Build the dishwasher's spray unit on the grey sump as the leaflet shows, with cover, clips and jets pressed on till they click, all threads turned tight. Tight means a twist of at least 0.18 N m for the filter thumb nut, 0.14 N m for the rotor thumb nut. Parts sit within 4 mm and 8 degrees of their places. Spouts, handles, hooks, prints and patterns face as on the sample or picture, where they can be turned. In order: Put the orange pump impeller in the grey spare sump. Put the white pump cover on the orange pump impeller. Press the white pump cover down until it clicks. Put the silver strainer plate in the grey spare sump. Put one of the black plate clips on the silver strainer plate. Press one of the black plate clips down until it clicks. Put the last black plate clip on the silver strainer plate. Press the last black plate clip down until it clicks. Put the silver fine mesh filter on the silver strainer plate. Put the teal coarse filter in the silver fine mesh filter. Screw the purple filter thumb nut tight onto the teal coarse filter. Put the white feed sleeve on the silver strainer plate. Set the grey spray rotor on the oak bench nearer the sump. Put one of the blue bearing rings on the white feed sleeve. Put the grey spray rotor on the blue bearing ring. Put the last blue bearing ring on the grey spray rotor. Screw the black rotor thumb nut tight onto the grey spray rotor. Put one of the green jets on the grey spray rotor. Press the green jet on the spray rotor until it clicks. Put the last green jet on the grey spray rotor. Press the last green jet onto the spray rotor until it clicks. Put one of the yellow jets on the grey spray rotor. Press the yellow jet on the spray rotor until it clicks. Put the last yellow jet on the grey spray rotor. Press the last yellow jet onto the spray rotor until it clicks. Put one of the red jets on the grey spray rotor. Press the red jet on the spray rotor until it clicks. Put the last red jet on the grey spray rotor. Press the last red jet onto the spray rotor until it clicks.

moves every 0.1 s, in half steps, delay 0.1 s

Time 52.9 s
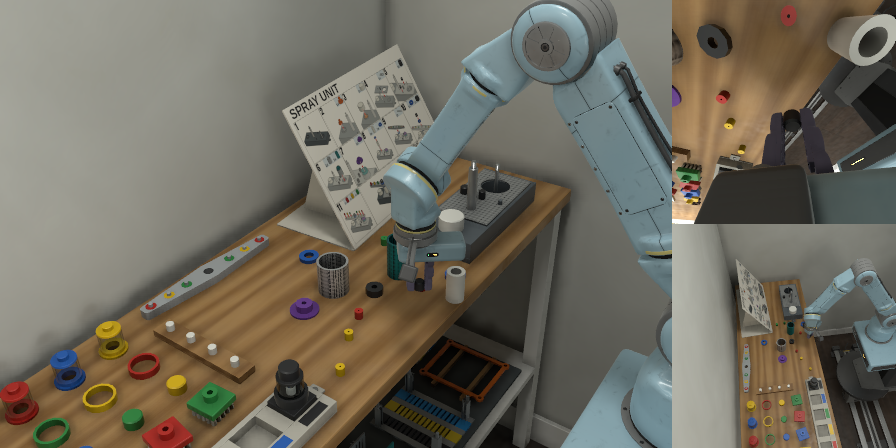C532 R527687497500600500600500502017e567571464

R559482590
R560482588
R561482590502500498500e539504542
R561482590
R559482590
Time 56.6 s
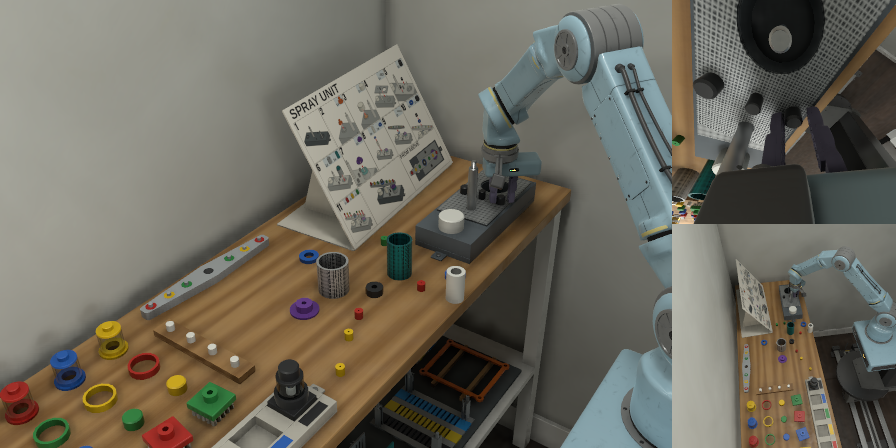C532 R570689564499600501600501501024e588588499

hold
R498496500
hold
R500500500500500500484
hold
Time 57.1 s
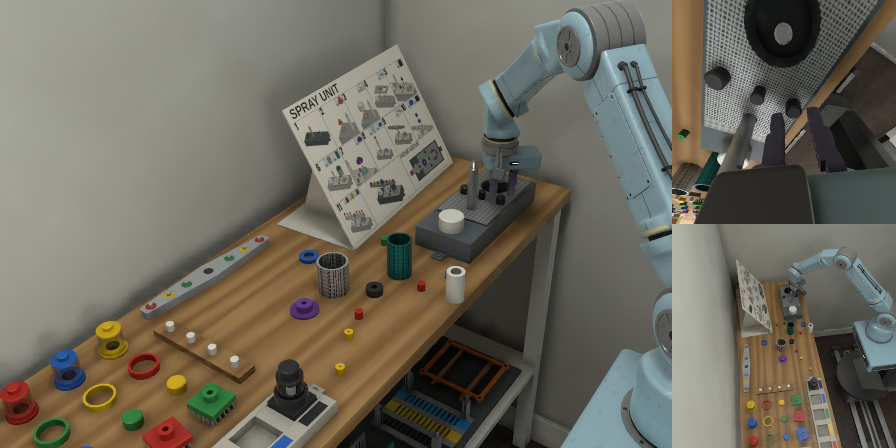C532 R570687564500600501600500501022e588588499

hold
hold
hold
hold
R500506500
R500518500
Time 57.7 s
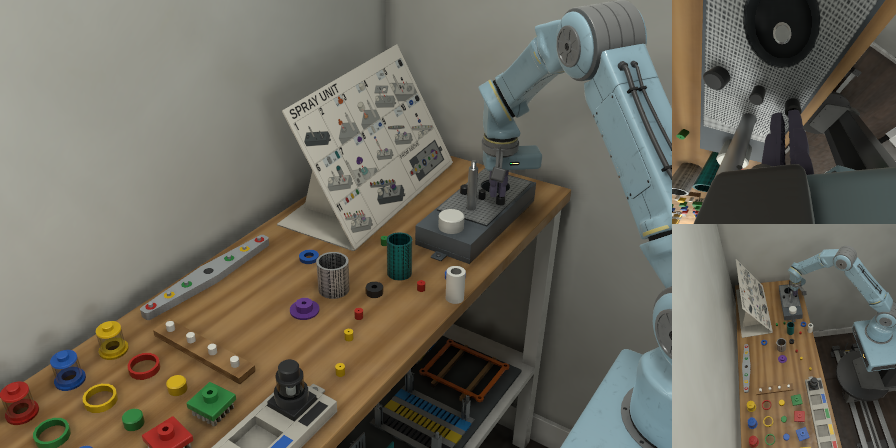C532 R571688564500600501600500501005e588588499

R500524500
R500532500
R500536500
hold
hold
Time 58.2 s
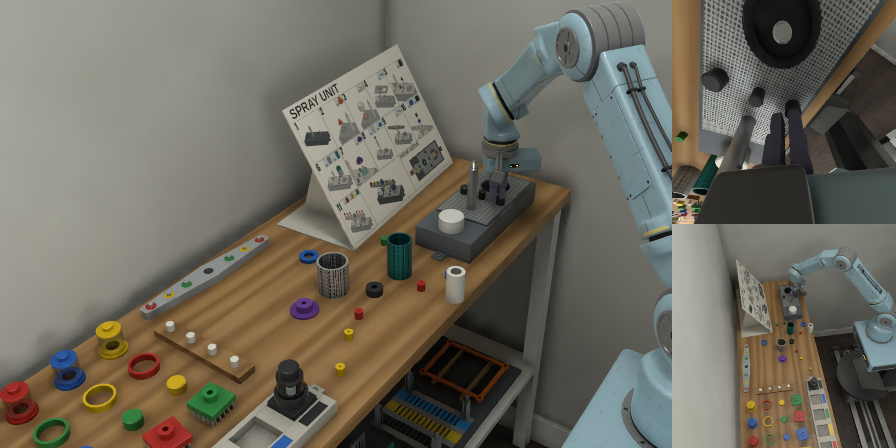C532 R570688564500600502600500501005e587588499

R500526500
R500516500
R500506500
R500494500
R500484500
R500470500
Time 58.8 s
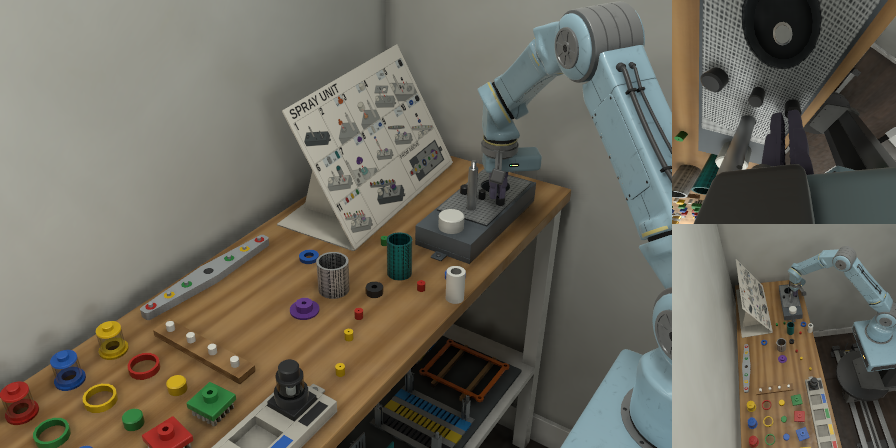C532 R571687564500600500600500501005e588588499

R500452500
R500432500
R496414497
R487408494500500500540
R461430477500500500540
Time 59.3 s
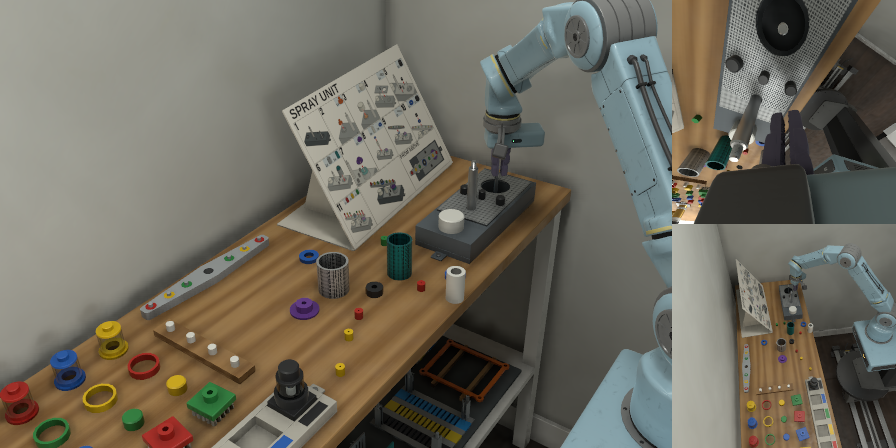C532 R570670564500600501600500501005e589580491

R434464462500500500540
R417496455500500500540
R413514452500500500540
R409524449498500500527e462504485
R409526449
